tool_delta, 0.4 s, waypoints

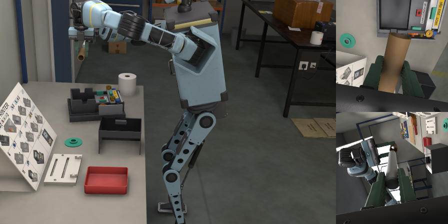R -381 609 2085, 4 0 -100, 0 100 0, 20. L -362 613 1821, 1 100 0, 100 -1 9, 30. Base. Camera 959, 3 44 90, 100 -7 0

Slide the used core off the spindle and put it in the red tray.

R500500500500500500480 L358534562500500456497 B500500500
